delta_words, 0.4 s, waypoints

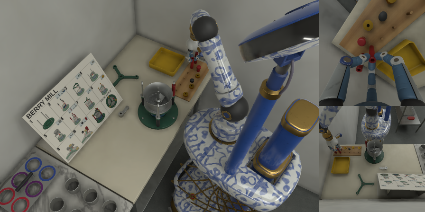R 187 1136 1120, 0 100 1, -97 -1 25, 11, tips 0 -13 146, 13 7 146, -11 6 146. Base. Camera 1222, 0 82 58, 100 -1 0

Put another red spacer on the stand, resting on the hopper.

R up 21 near 1 tipnear 1 close 11t500514492i481489488m519489487 B500500500
